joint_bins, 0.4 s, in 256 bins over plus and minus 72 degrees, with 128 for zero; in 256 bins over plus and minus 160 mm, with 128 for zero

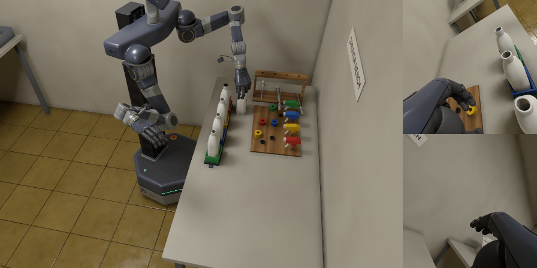R joints 19 31 65 121 51 -93 -51, 381 -498 309, 74 -20 -65, 62 -17 76, 96, tips 15 -12 123, 21 106 124, 4 106 125, -13 107 122, -28 104 102. L joints 42 99 -94 101 92 -48 10, 490 61 224, -1 0 -100, -64 77 1, 37, tips 15 -21 124, 23 -73 125, 6 -72 125, -10 -40 66, -21 -39 59. Torso joints 537. Base. Camera 1036 -1242 1331, -37 61 -71, 87 50 -3

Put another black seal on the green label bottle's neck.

128 128 128 128 128 128 128 255 128 128 128 128 128 128 128 128 128 128 128 128 128 128 128 113 129 119 119 103 127 174 99 128 128 128 128 128 128 128 128 128 128 128 128 128 128 128 128 128 128 128
